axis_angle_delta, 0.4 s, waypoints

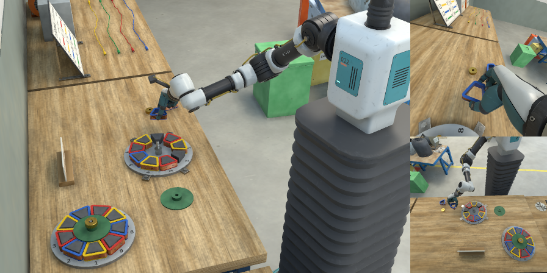R 341 -658 64, 36 -20 -91, -50 -87 0, 31, tips 15 14 124, 16 76 125, 6 44 68, -10 40 60, -21 40 54. Base. Camera 1057 852 1093, -43 -70 -57, -85 52 0

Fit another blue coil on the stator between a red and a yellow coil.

position: 2.2 9.9 1.9; rotation: 0.00 0.01 1.00 27.3; gripper: 1.6; thumb: 0.2 2.7 -0.5; index: 0.3 -2.6 -0.6; middle: 0.0 0.0 -0.3; ring: 0.0 0.1 -0.3; little: 0.0 0.1 -0.2
base: 0.0 0.0 0.0
